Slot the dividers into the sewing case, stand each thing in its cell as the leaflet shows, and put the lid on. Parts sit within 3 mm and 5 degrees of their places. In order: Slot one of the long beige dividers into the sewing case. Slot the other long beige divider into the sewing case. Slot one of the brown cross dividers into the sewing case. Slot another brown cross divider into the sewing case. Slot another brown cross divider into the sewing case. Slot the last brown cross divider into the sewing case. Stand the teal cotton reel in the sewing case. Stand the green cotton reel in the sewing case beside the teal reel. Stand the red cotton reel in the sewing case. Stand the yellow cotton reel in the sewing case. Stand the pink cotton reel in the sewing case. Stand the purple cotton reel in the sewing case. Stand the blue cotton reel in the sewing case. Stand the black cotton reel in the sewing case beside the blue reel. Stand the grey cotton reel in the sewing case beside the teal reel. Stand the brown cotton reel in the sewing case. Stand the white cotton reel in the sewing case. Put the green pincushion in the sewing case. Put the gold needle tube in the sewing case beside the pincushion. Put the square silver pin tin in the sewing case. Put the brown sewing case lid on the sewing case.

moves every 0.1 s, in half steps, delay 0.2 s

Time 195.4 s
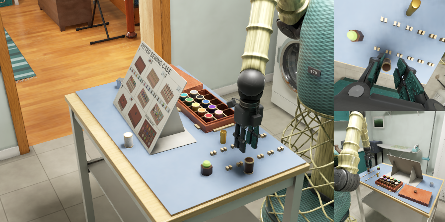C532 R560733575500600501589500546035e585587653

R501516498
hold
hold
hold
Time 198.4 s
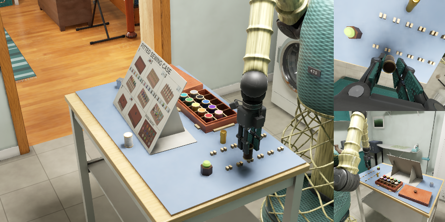C532 R561732579499600499589501546030e583587655

R489490601
R490494603
R491496602501500498500
R492498600
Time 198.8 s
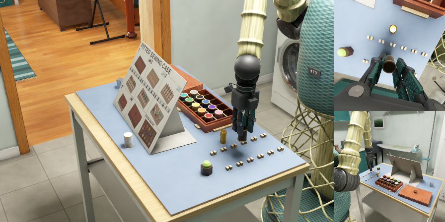C532 R559729600500600499589501546030e582578669

R489500601e491476559
R489500601e491478562
R491500602e494480561
R491500602e497482561
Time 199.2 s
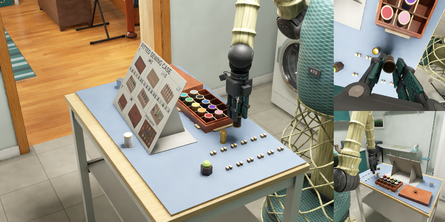C532 R557729622500600499589500546030e580572683

R490500599e498482559
R492504593e499486553
R492510581
R497530549
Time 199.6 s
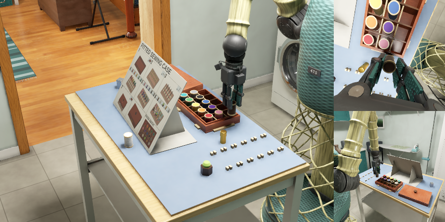C532 R555729645500600499589500546030e579567698

R498550515
R498554499
R499544497
R502530501
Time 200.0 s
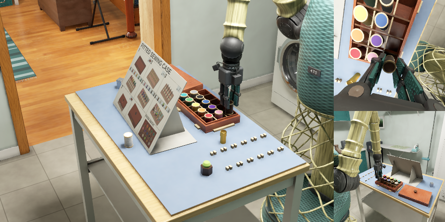C532 R554737654500600500589500546030e576568698

R502520501
R500510500
R500504500
hold
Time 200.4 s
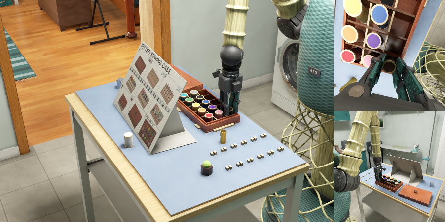C532 R554743653500600500589500546030e573572690

hold
hold
R500502500500500500510
R500502500500500500505
hold
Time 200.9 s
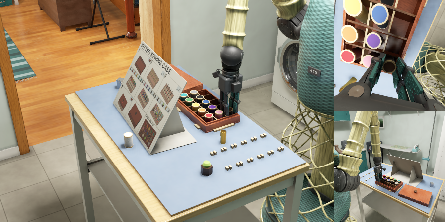C532 R554743653500600500589500546030e573573690

hold
hold
hold
R500478500
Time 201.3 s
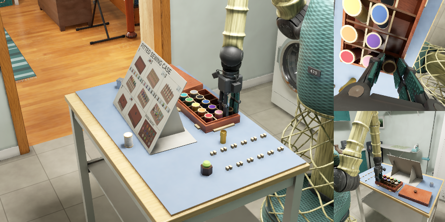C532 R554744653500600500589500546035e573573690

R499458495e512478547
R493446477
R482450455
R471464427
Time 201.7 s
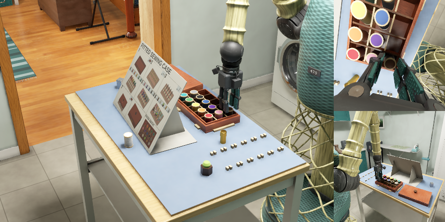C532 R554738653500600500589500546035e575570694

R466478408
R466482404e481520466
R465482405e478522466
R464484407e480524463
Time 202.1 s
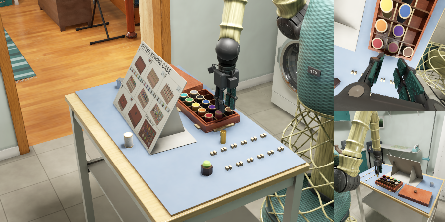C532 R547730636500600500589500546035e575570695

R463484406e482526459
R460482407e481526461
R453482410e478528462
R445482416e475532464
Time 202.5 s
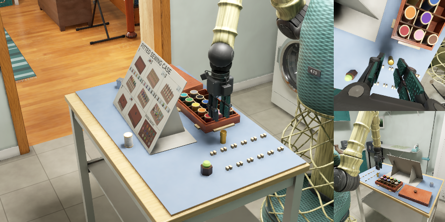C532 R539726615501600500589499546035e570575687

R436484423e470536468
R427484434e465538472
R420484443e463538476
R412484453499500502500e458540480
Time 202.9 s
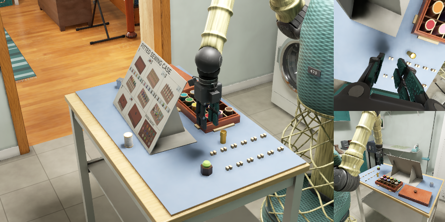C532 R526722598501600500589499546035e565583678

R407488461e455542485
R402492473e455544490
R401494483e456546492
R401498495e454544499
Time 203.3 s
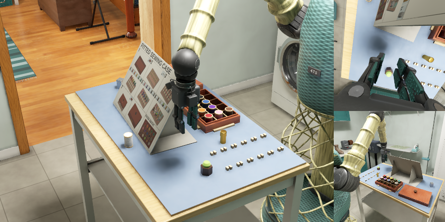C532 R506719588501600500589499546035e555592674

R401504507501500503500e454544503
R404512525
R410520542
R420526557
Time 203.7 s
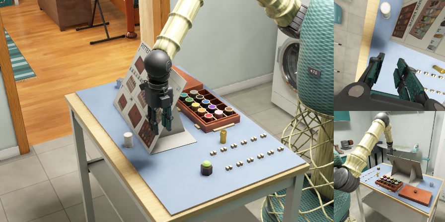C532 R484719588500600500589499546035e545602674

R427530564e457526537
R436534569
R441536569
R450538566
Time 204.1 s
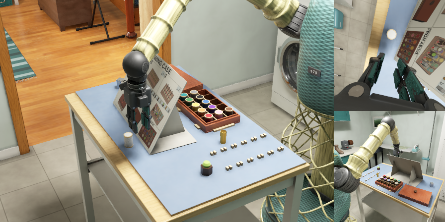C532 R467726600500600500589500546035e535609680

R460538553
R476536532e478522517
R491530516
R498518503
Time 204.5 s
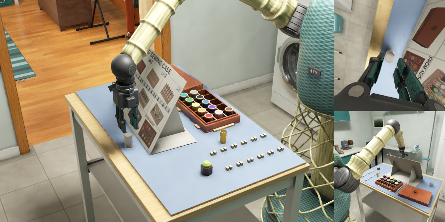C532 R456734613500600500589500546035e529613687

R500504500
hold
hold
hold
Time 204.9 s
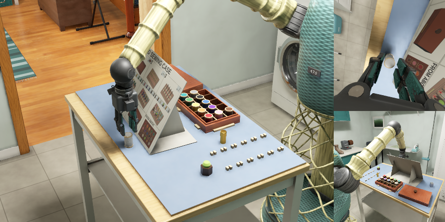C532 R456737615500600500589500546035e527616688

hold
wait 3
R501498498
hold
hold
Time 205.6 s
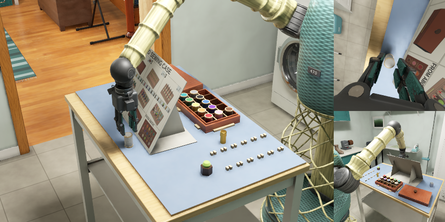C532 R456737615500600500589500546035e527616688

hold
R504516498500500500511
R505532496
R502534497
R501524498
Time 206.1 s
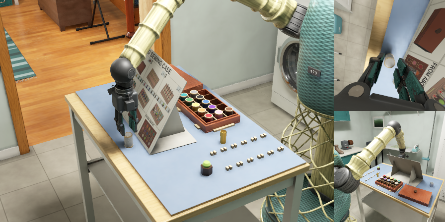C532 R456738614500600500589500546035e527616687

R502512501
hold
hold
R501500498500498500481
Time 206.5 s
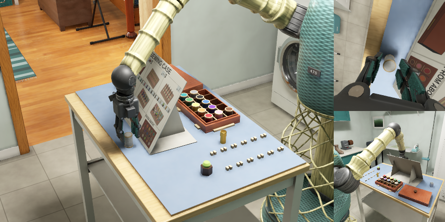C532 R456744614500600500589500546046e526619685

hold
hold
hold
hold
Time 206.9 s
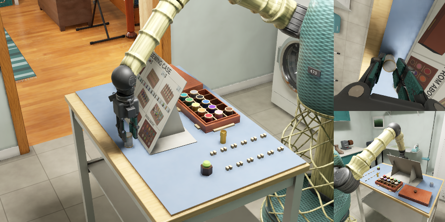C532 R456744614500600500588500547031e526619685

R500498500500500500495
hold
hold
hold
R502478501
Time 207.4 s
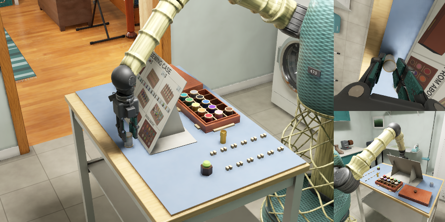C532 R456744614500600500588500547031e526619685

R505456496
R520446474e515476497
R537448450
R549452433
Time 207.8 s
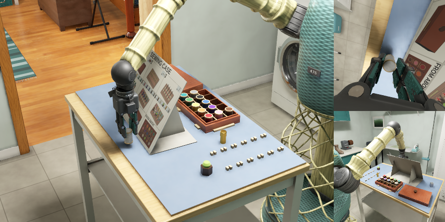C532 R457738613500600500588500547031e527617686

R559454428
R568456431e536472466
R573460439e537470473
R582468451e541466478
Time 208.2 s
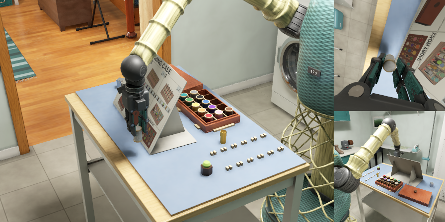C532 R468728599500600500588500547031e534611680

R591474461
R600480476
R604486489
R603494503e545454506
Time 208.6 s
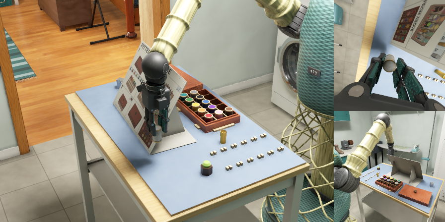C532 R487721589499600500588500547031e544603674

R601498513499502497500
R600502524
R599504533
R594504546e541456524
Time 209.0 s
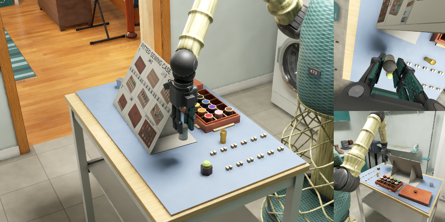C532 R509720590500600500589500546030e555592674

R584506559e534458534
R567506575e529460541
R554506585e525462547
R545506594e519466555
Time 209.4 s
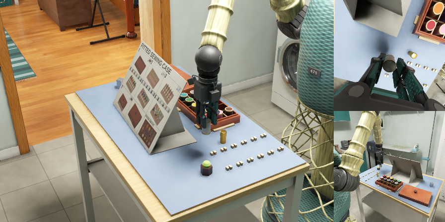C532 R529721601500600500589501546030e565582679

R535506597
R527506600
R523508602
R523508602e508476561
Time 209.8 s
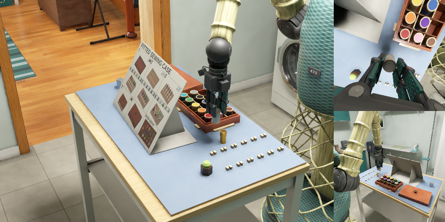C532 R538723621500600499589500546031e570574690

R523508602e508478561
R522508601
R525510599
R524514593
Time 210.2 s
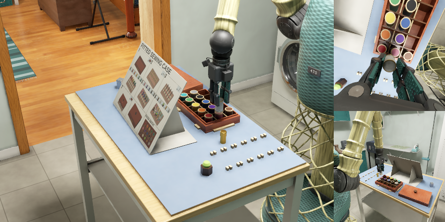C532 R544725644500600499589500546031e573569703

R521522582
R512542551501500498500
R505556519e468522460
R502558501e469526447
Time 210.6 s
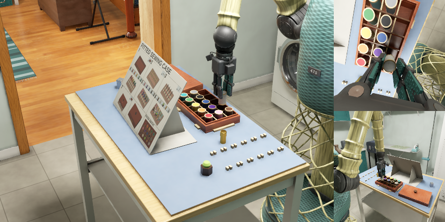C532 R549729663500600499589500546031e577565712

R501546498e476524451
R502532501e485518463
R500522500e489512475
R500512500e494508487
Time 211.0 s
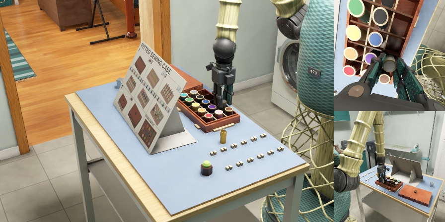C532 R549741664501600500589499546031e570570702

Re499502495
R500502500
hold
hold
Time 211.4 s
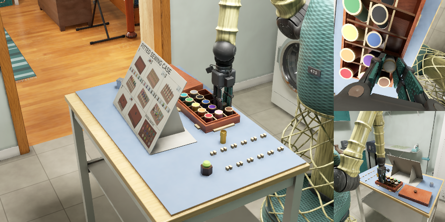C532 R549743664501600499589500546030e569572699

R500502500500500500510
R500502500500500500504
hold
hold
hold
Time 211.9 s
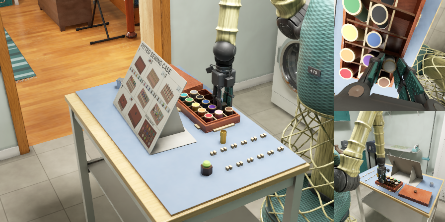C532 R549743664501600500589500546040e569572698

hold
hold
hold
R501478498
R500458496
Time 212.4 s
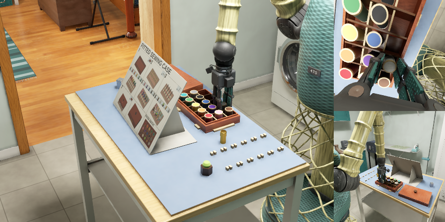C532 R549743664501600500589500546034e568572698

R495458474499496502500e515484534
R488470446500492500500
R479486421501490498500
R477498405500490500500
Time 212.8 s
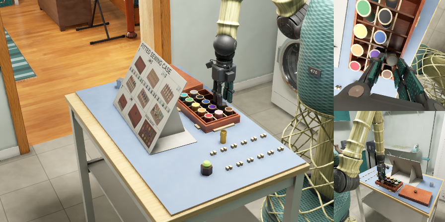C532 R548736660500600499588500548034e572569704

R477502401500490500500
R478500399500490500500e475528453
R476500400499490502500e475530455
R475500401499490502500e478530455
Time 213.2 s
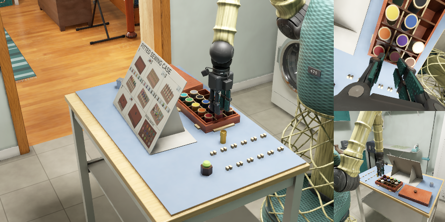C532 R543735639501600500584499554034e568573697

R477500401498490499500e479532453
R477500401498490499500e480534451
R476502400499490502500e480536451
R475500401499490502500
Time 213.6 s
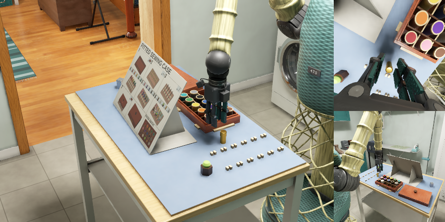C532 R538735618501600500579499561034e563580686

R476500402499490502500
R477500401499490502500
R477502401498490499500e482546452
R478502403498490499500e481548454
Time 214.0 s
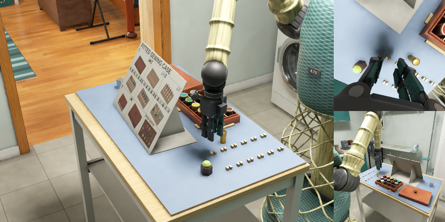C532 R532735596500600501575499567034e559588675

R478502415499492502500e486544457
R483502427499492502500
R491508453
R495514476
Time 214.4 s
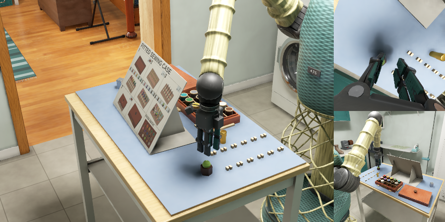C532 R527735576500600501570499572034e556599664

R498510492
hold
hold
hold
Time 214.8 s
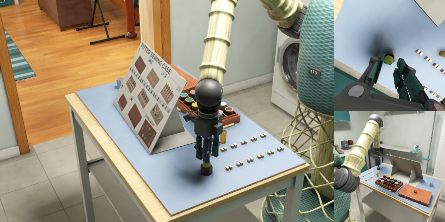C532 R526737571500600501569499573034e555604659

hold
hold
R500520500500500500509
R498538499
R498540499
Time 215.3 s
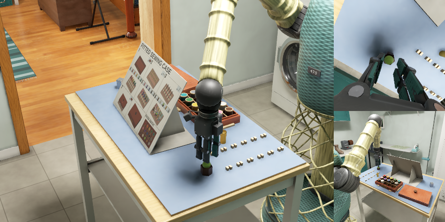C532 R526737571500600500569500573034e555603659

R498530499
R502516501
hold
hold
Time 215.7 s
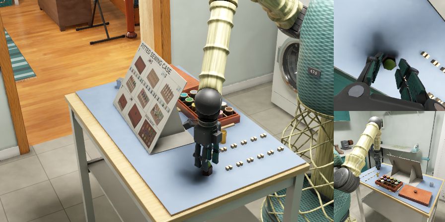C532 R526745571500600501569499572043e554607656

R500498500500500500481
hold
hold
hold
hold
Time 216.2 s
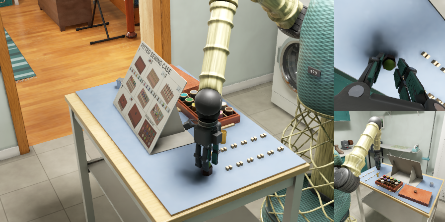C532 R526745571500600500569500572027e554608656

R500500500499500502497
hold
R500500500500500500500
hold
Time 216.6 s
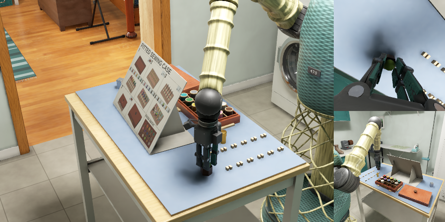C532 R526745571500600500569500572026e554607656

R500496500
R503478499
R502456501e502478520
R502434508500502500500e506464534
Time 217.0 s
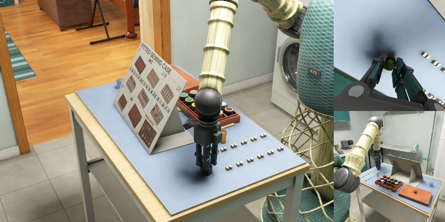C532 R526745571500600500569500572026e554607656

R503424523e511452544
R509438556500502500500
R515460588500502500500
R517480605
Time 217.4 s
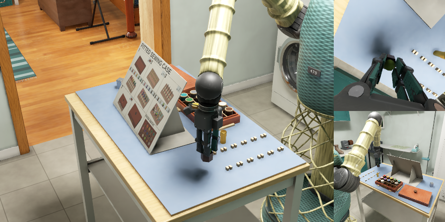C532 R526731575500600500570500572026e556600662

R515490609501502498500e504452572
R518496608501504498500e502458571
R518500608e508462570
R518500608e510464569
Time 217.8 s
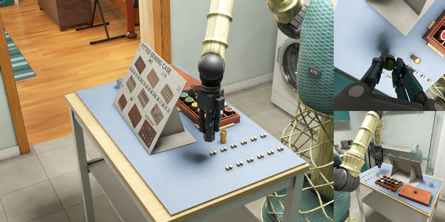C532 R530726597500600499571501571026e558587678

R518498608501502498500e511466567
R518498608e513466568
R518500608503504499500e514470566
R518500608e516472567
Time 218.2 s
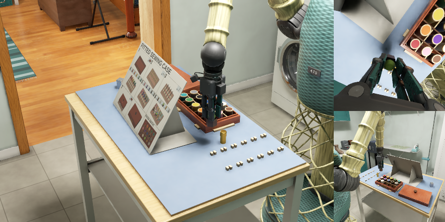C532 R534726621500600499572501569026e561579693

R518500608502502501500e518474568
R518500608500502500500e519476569
R518500608e520478568
R518500608503502499500e521480566
